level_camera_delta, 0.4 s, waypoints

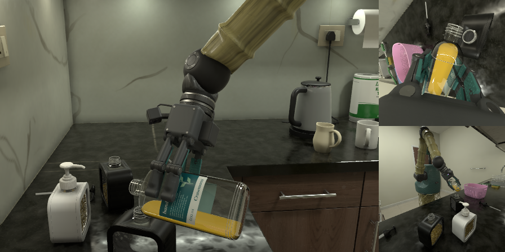R -30 275 572, -27 82 -51, 40 58 71, 53. Camera 455, 0 27 96, 100 0 0

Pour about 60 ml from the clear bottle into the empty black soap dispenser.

R506505506495500491490
